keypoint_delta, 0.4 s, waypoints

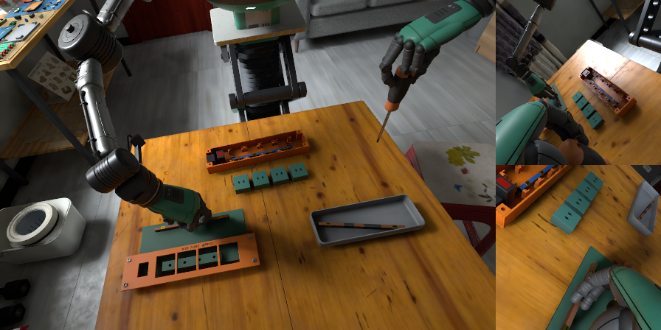R -202 520 281, -23 97 -5, 96 24 14, 46, tips 15 17 124, 24 77 126, 6 77 125, -10 40 66, -21 39 59. L 276 309 458, -3 100 -4, 100 3 1, 24, tips 14 -27 124, 23 -65 125, 6 -67 126, -10 -43 56, -21 -38 54. Base. Camera 1237, -8 77 64, 99 10 0

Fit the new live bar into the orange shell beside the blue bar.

R499502499498499501506501503t500500501i500500500m500500500r501500500l500501499 L500499500486499501514500501t503473491i498512496m499515494r501501500l501500500 B500500500
